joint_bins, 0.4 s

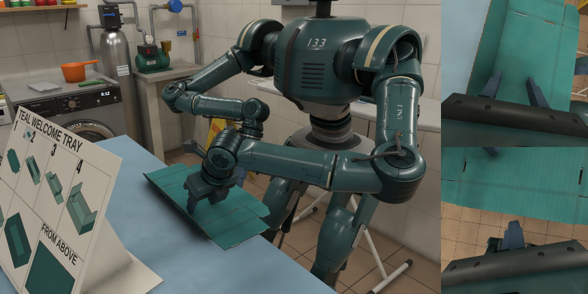R joints 62 25 -100 134 -151 92 89, 308 -21 -11, 45 16 -88, 34 -94 0, 0. L joints 61 33 -71 95 -96 68 -36, 465 35 17, 0 -52 -86, -100 1 0, 50. Torso joints 391. Base. Camera 829 644 477, -52 -75 -41, -81 59 -4

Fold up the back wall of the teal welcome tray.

128 129 129 127 129 127 127 0 128 128 128 128 128 128 128 117 128 128 128 128
